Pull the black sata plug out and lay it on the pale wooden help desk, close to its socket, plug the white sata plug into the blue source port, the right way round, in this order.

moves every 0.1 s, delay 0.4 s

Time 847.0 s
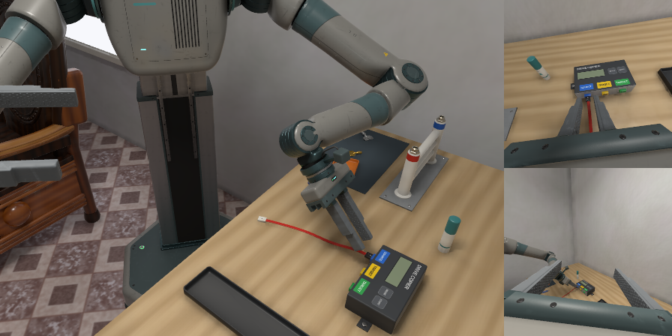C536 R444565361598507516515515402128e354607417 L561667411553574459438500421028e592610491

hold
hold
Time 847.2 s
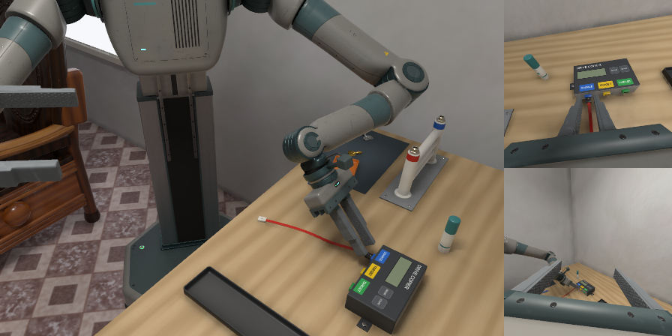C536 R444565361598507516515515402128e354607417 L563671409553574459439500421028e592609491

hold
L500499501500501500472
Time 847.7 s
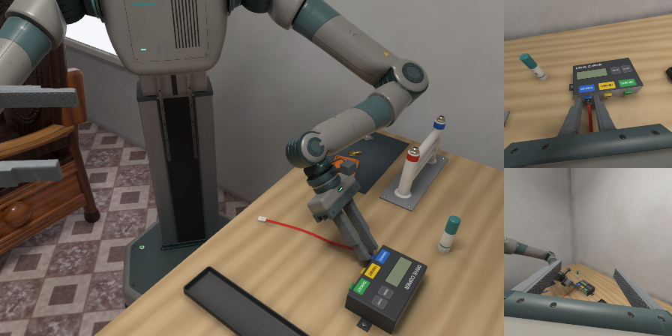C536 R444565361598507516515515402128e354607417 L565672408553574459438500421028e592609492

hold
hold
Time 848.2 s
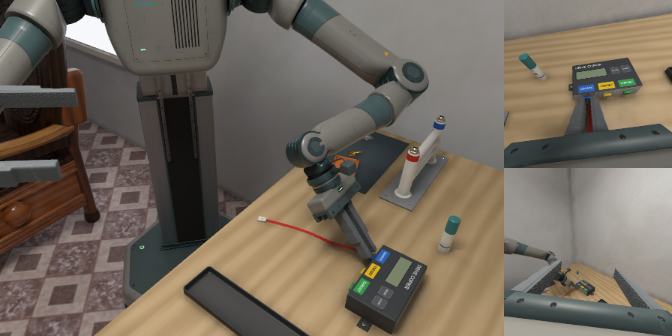C536 R444565361598507516515515402128e354607417 L564672408553574458438500422013e592609492

L491499509
L492499514
L496499520
L506499524e510493515
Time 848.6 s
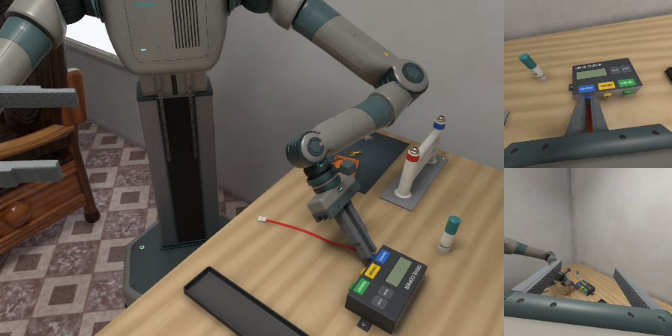C536 R444565361598507516515515402128e354607417 L564672408553574458438500421013e592610492

R501499501 L514501527e515486519
L523502526e519480522
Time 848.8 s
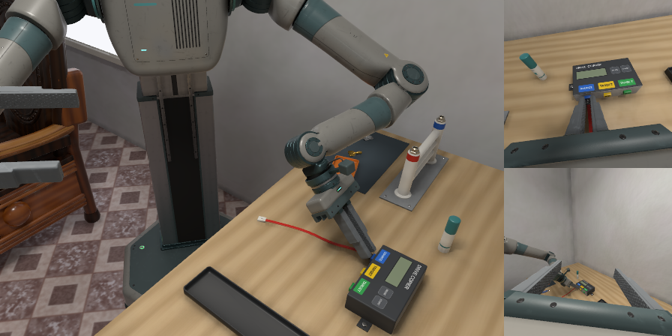C536 R444565361598507516515515402128e354607417 L564672409553573458438500421013e592610492

L530503522e520477524
L535505513e517479522
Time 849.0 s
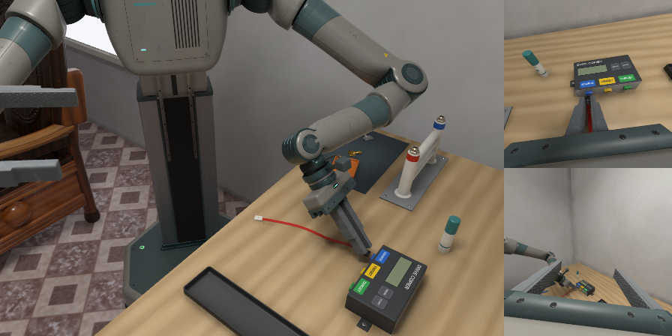C536 R443565361598507516515515402128e353607417 L563672412553574458438500421013e593610493

L536507504
L532508494
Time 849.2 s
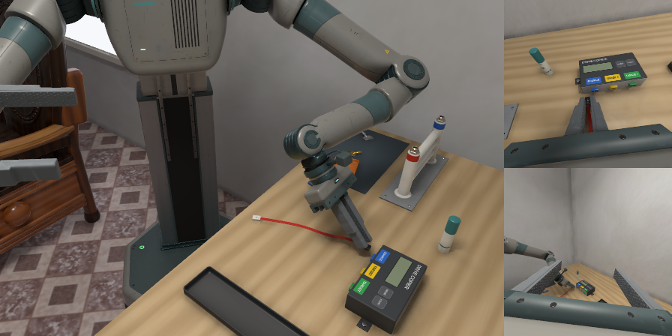C536 R443565361598507516515515402128e353607418 L565672417553574458438500421013e595608497

L526508488
L519507488
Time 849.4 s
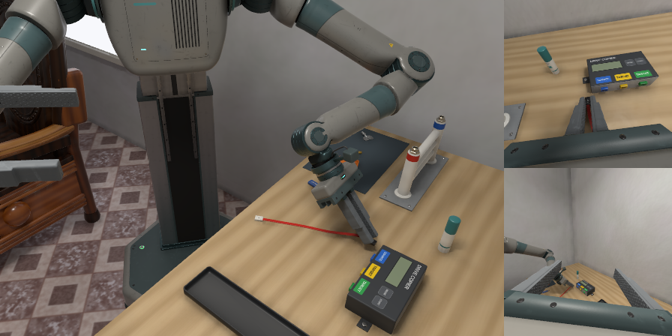C536 R444565361598507516515515402128e354607417 L570673421553574458438500422013e599604501

L513505491
L507503495
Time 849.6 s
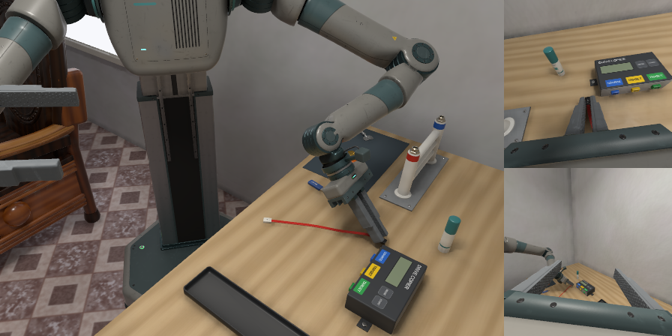C536 R444565361598507516515515402128e354607417 L576674422553574459438500421013e601601505

L503502498
hold
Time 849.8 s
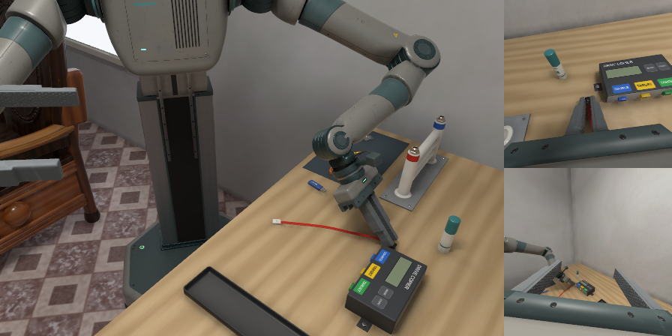C536 R444565361598507516515515402128e354607417 L581676420553574459438500421013e602600506

hold
L499500501
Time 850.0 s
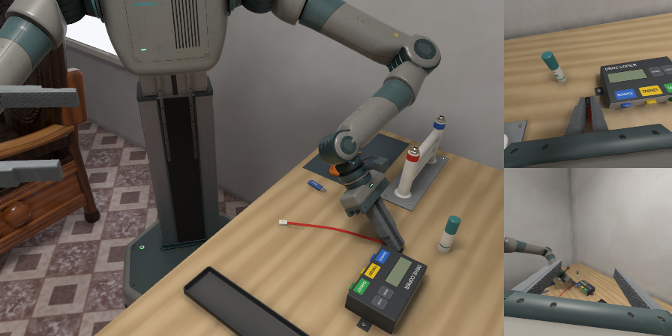C536 R444565361598507516515515402128e354607417 L584678418553574459438500421013e602600506

hold
hold
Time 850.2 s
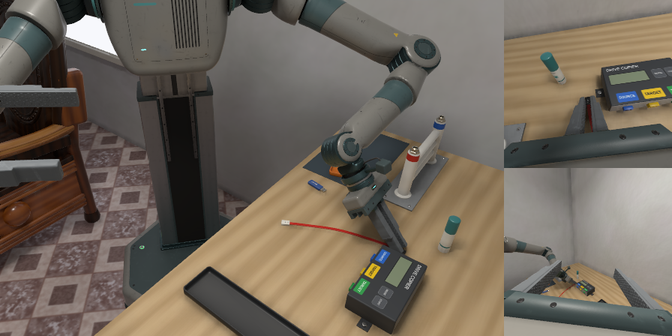C536 R444565361598507516515515402128e354607417 L585678417553574459438500421013e602600506

R499499501 L499500501500500500519
hold
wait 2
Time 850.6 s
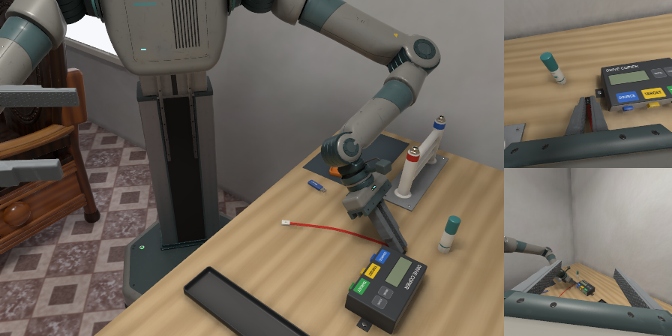C536 R444565361598507516515515402128e354607417 L585678417553574458438500421013e602600506

hold
hold
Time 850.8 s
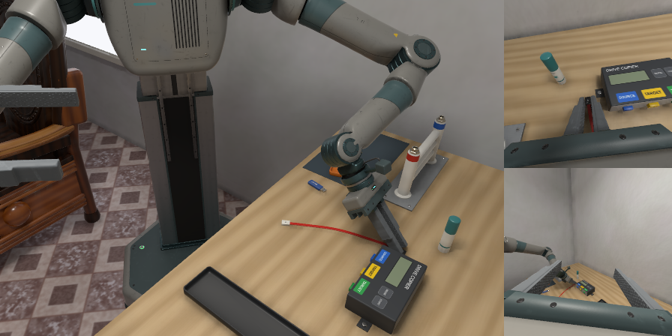C536 R444565361598507516515515402128e354607417 L585678417553574458438500421030e602600506

L496496502501506502500
L493491504502511503503
L491487505504517504500
L489485506504520504500
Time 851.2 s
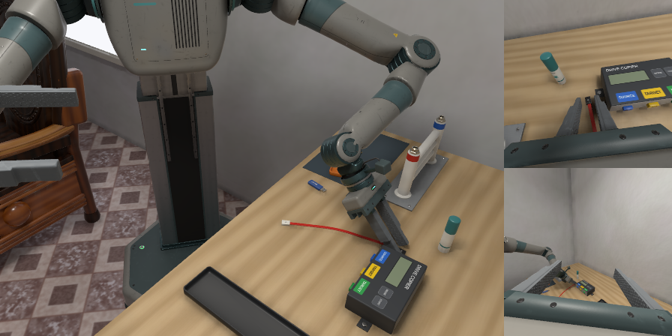C536 R444565361598507516515515402128e354607417 L585678417553574458438500421031e602600506

L487486506505523504500
L486487506505523504500
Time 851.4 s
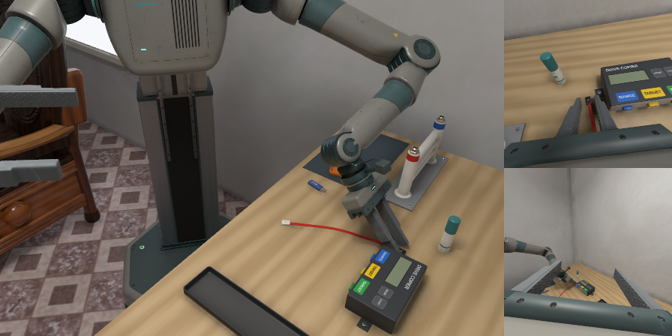C536 R444565361598507516515515402128e354607417 L585678417552574458437500422032e602599506

L485488505505523504500
L484488505505523503500
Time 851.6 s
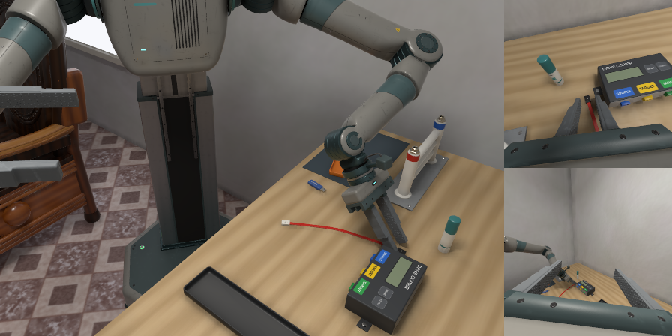C536 R444565361598507516515515402128e354607417 L584677417548576456432500427034e604596509

L483490506506523503500
L483491507506523503500e505480508
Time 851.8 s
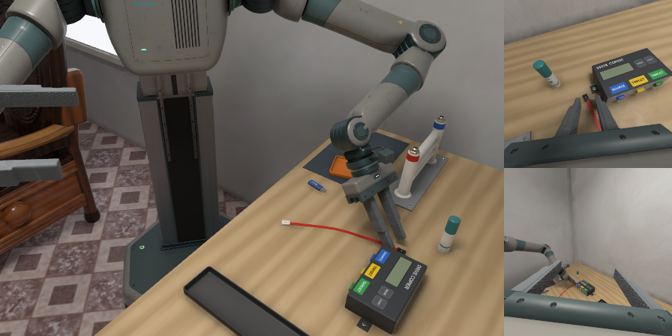C536 R444565361598507516515515402128e354607417 L581674419538579451421500439034e607592514

L482491507506523502500
L481492507506523502500
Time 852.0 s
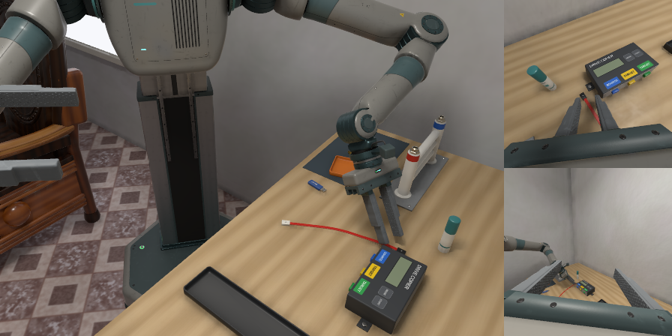C536 R444565361598507516515515402128e354607417 L579672419531581450415500448034e608588517

L480493506506523501500
L480494507507523501500
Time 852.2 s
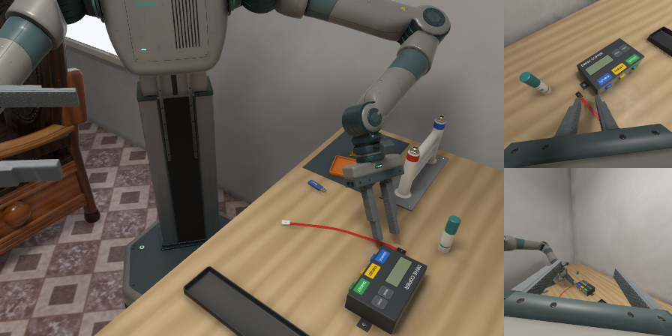C536 R444565361598507516515515402128e354607417 L576670421520583449407501464034e609585520

L479495507507523500500
L479495507507523500500
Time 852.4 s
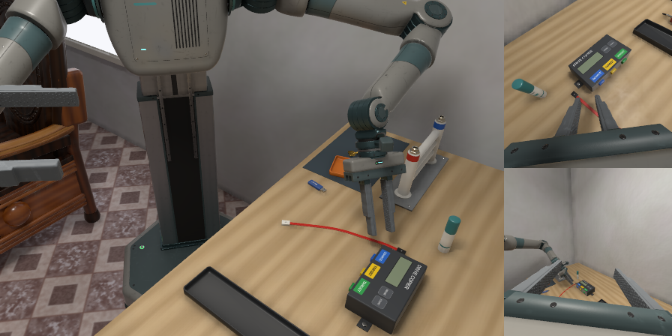C536 R444565361598507516515515402128e354606417 L574669421514585449403500474034e610581521

L478496508506523499500
L478497508506523499500
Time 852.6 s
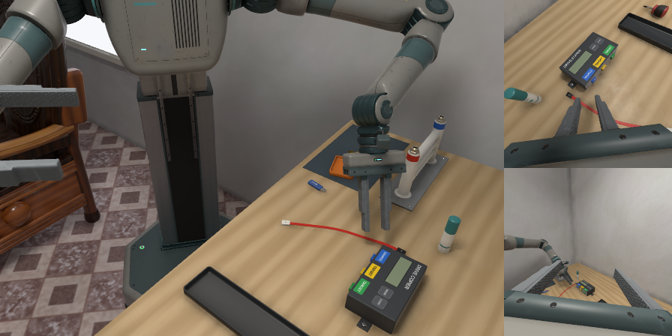C536 R444565361598507516515515402128e354606417 L570668422506587451401500488034e611579522

L477498508506523499500
L477498508506523498500
